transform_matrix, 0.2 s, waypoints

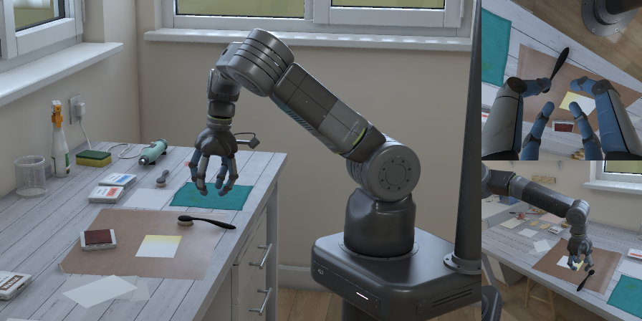R 154 -449 113, 11 -6 -99, 88 48 7, 48, tips 0 -34 147, 29 0 147, 0 29 147, -29 0 147. Camera 1082 1135 748, -51 -80 -30, -84 54 0
matrix: -0.469 0.876 0.109 0.154 0.876 0.477 -0.065 -0.449 -0.109 0.065 -0.992 0.113; gripper: 0.048; thumb: 0.000 -0.034 0.147; index: 0.029 0.000 0.147; middle: 0.000 0.029 0.147; ring: -0.029 0.000 0.147

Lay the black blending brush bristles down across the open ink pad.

matrix: -0.257 0.960 0.114 0.141 0.959 0.268 -0.088 -0.453 -0.115 0.086 -0.990 0.089; gripper: 0.034; thumb: 0.000 -0.030 0.146; index: 0.022 0.000 0.145; middle: 0.000 0.022 0.145; ring: -0.022 0.000 0.145
